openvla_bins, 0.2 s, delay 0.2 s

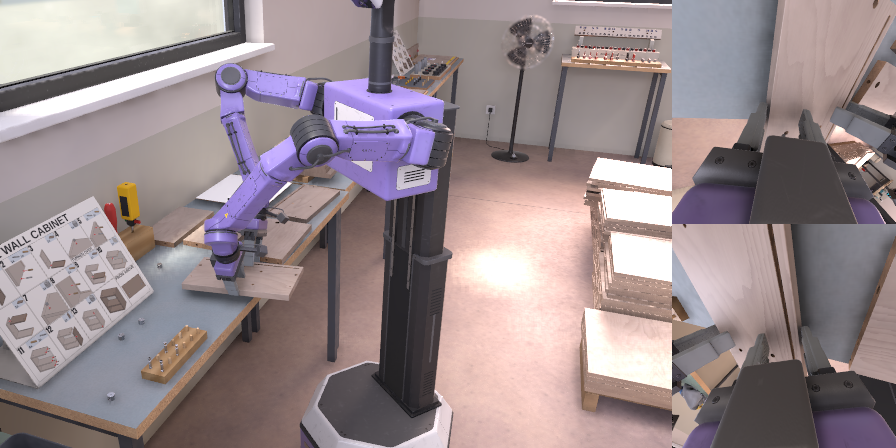R -241 107 1703, -9 100 1, 17 1 99, 48. L -266 156 1589, 5 65 76, 17 -75 64, 47. Base. Camera 1663, 1 -91 -42

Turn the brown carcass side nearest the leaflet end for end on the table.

127 130 124 128 108 117 120 137 130 124 129 106 117 119 128 128 128
